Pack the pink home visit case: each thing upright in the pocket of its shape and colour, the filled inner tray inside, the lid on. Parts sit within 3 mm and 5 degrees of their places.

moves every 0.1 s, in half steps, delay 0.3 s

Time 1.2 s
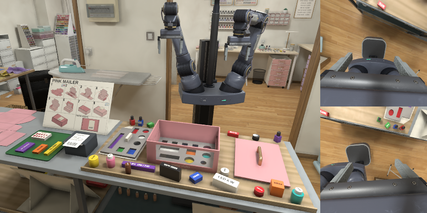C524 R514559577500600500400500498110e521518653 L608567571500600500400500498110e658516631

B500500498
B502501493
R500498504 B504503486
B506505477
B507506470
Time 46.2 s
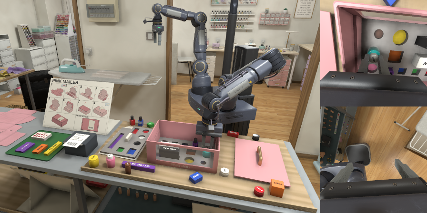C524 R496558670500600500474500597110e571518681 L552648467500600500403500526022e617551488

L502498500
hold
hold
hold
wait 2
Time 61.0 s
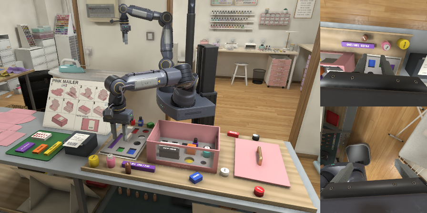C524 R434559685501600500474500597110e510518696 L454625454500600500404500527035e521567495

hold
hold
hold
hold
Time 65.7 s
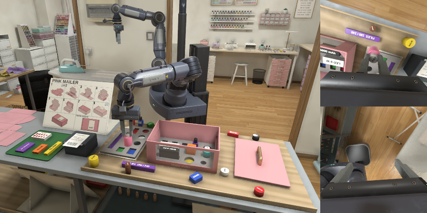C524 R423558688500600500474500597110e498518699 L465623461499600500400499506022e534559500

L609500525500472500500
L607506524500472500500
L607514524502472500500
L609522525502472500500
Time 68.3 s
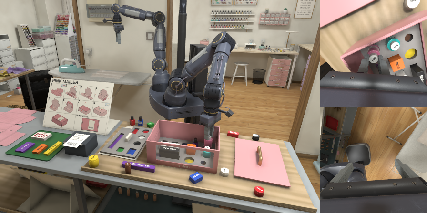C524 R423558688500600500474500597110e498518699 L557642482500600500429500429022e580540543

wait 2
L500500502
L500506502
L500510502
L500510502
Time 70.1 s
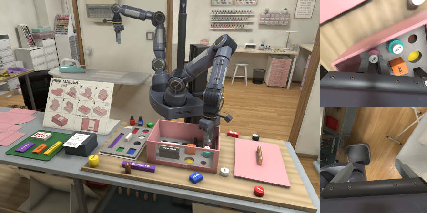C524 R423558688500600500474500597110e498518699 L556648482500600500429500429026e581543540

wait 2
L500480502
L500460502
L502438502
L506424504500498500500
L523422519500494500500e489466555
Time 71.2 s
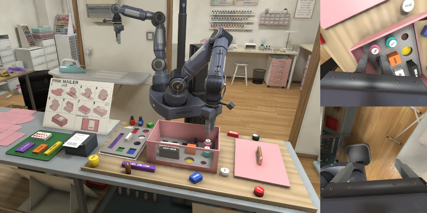C524 R423558688500600500474500597110e498518699 L560629484500600499431500427030e577533553

L576506565500482500500e516502569
L572526562500484500500
L567546556500484500500
L563558552502486500500
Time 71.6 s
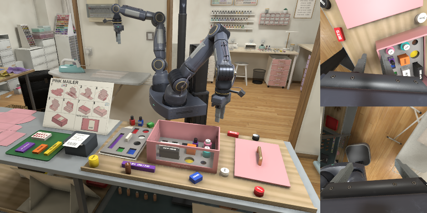C524 R423558688500600500474500597110e498518699 L573624496500600500439500421036e579532566

L561564552502486500500
L557566549500488498500e529528522
L552560543500488498500
L536554532500490500500
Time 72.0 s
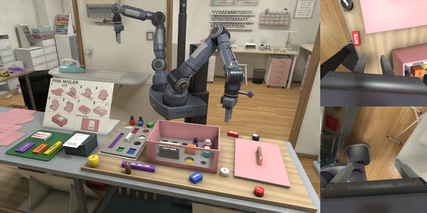C524 R423558688500600500474500597110e498518699 L587633508499600500449500414036e583534575

L523550519
L511538511500498498500
L506522504
L500510500
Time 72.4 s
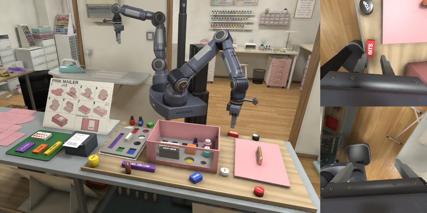C524 R424558688500600500474500597110e498518699 L598646518499600500456500410036e589540579

hold
L500500500
hold
hold
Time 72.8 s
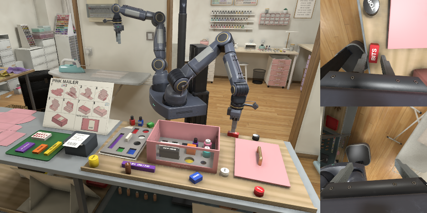C524 R424558688500600500474500597110e498518699 L600652519500600500457500410036e592543578

L500506500500502500500
L500514500500504500500
L500522500500504500500
L498524500
L498518500
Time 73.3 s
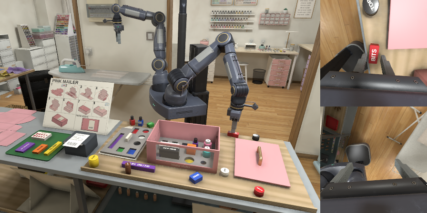C524 R424558688500600500474500597110e498518699 L600654519500600500456500410036e592544577

L498512500
L500506500
hold
hold
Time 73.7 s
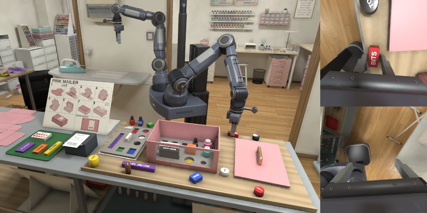C524 R424558688500600500474500597110e498518699 L600658519500600500455500411036e594546576

L500500500500500500464
hold
hold
hold
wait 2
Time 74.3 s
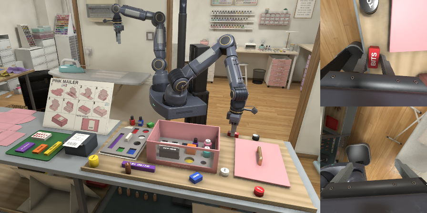C524 R424558688500600500474500597110e498518699 L600659519500600500455500411036e594546575

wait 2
L494480500
L486462501500504500500
L458462501500512500500e479474513
L430472502500520500500
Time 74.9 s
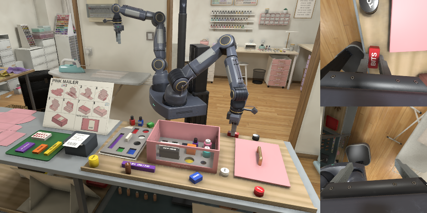C524 R424558688500600500474500597110e498518699 L600659519500600500455500411025e594546575

L408484501500528500500
L392490502500532502500
L390492501500532502500e474476472
L386494501500534500500e474478466
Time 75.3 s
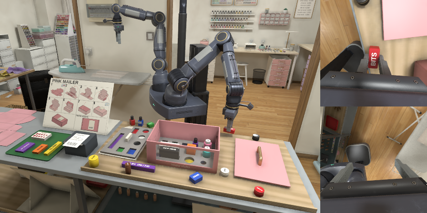C524 R424558688500600500474500597110e498518699 L592651519500600500448500415025e590541577

L386494503500534500500
L388494503500532502500
L390494503500532502500
L390494503500532502500e465486442
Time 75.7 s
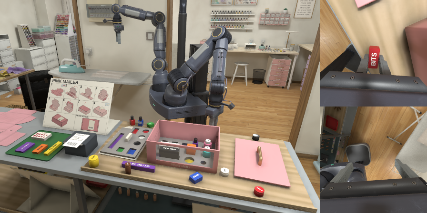C524 R423558688500600500474500597110e498518699 L568650519501600500428500430025e583534571

L387492505500534502500e462488440
L391492508500534502500e452486437
L387492509500534502500e436486432
L389494507500532502500e426486437
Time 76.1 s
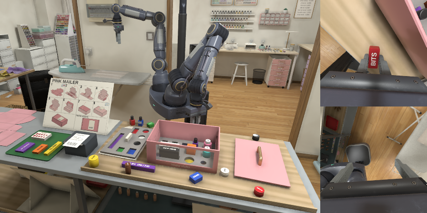C524 R423558688500600500474500597110e498518699 L541648520501600500412500452025e572529555

L405494508500528502500e423486453
L423494507500522502500e434490468
L430494506500520502500e448498469
L432496506500520502500e470514458
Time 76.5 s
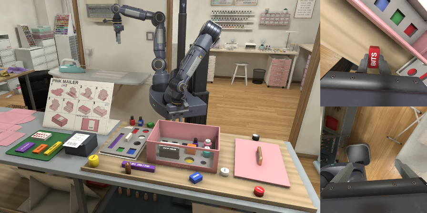C524 R423558688500600500474500597110e498518699 L517647522501600500403501476025e556525543

L438500506502520500500e493530442
L437500508502518500500e502544428
L429500510500520502500e499560416
L411502515500526502500e476576398
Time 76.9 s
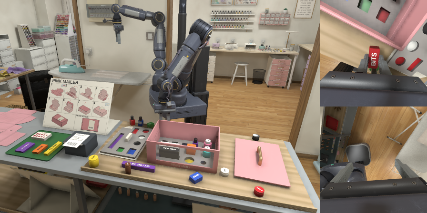C524 R423558688500600500474500597110e498518699 L503646523500600499401500489025e549525537

L399502518500532500500e444576402
L395502518498532500500
L405506518500528502500
L427516516500522502500
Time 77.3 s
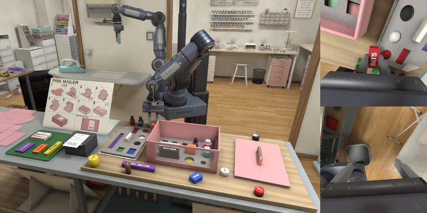C524 R423558688500600500474500597110e498518699 L487646525500600500400500506025e547538518

L453522509500516502500
L478522507
L494518504
hold
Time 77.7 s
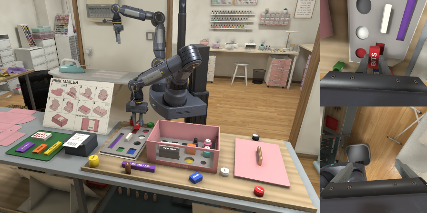C524 R423558688500600500474500597110e498518699 L467649528500600500404500526025e531551504

hold
hold
hold
hold
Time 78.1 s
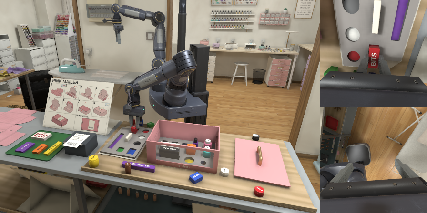C524 R423558688500600500474500597110e498518699 L464653529500600500404500530025e527555502

L502502500
L504506500500502500500
L504510500
L504510500
L504510502
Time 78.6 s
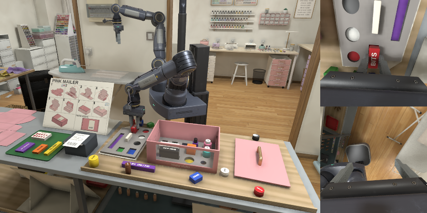C524 R423558688500600500474500597110e498518699 L464653529500600500405500530025e527555502

L502510502
L502508500
L502506500
L502504500500500500510
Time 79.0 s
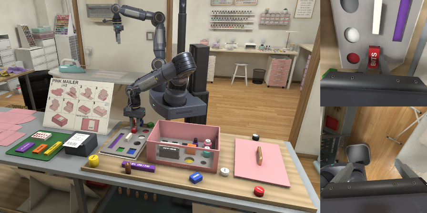C524 R423558688500600500474500597110e498518699 L465656529500600500405500530025e526557501

L502502502500500500508
hold
hold
hold
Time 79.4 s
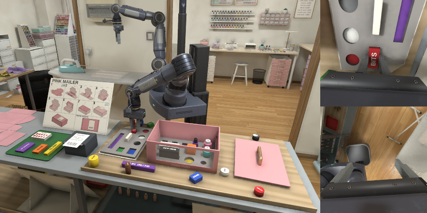C524 R423558688500600500474500597110e498518699 L464657529500600500405500530025e525558500

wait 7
L504480504
L505460510500500500495
L510448531
L515446551
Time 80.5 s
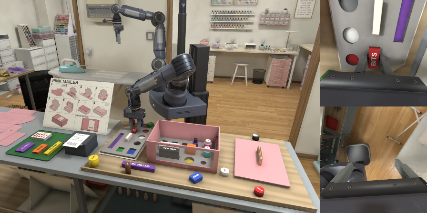C524 R423558688500600500474500597110e498518699 L464657529500600500405500530033e525558500

L520446571
L523454578
L522472571
L517490555
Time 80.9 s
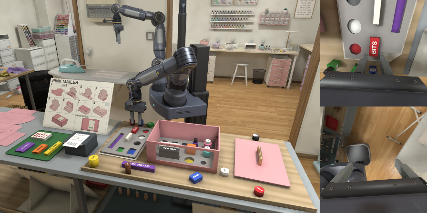C524 R423558688500600500474500597110e498518699 L466647535500600500405500530028e528550505

L510506533
L505514512
L502512504
L502504502500500500500
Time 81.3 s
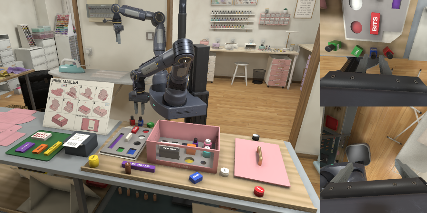C524 R423558688500600500474500597110e498518699 L470641551500600500405500530028e524544510

hold
hold
L502508500
L502520500
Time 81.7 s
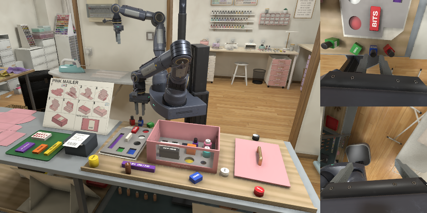C524 R423558688500600500474500597110e498518699 L471643551500600500405500530028e523545509

L502528500
L502530502e481534479
L502526502e485538475
L502516500e491530481
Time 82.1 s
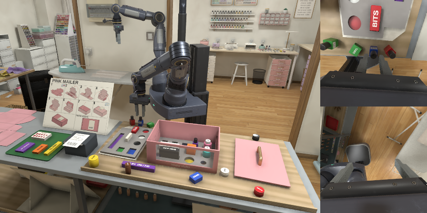C524 R423558688500600500474500597110e498518699 L471646551500600500405500530028e522546508

L502508500e497516490
hold
hold
L502498500500500500472
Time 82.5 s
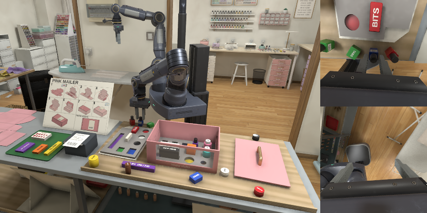C524 R423558688500600500474500597110e498518699 L471651551500600500405500530028e518554503

hold
hold
hold
hold
hold
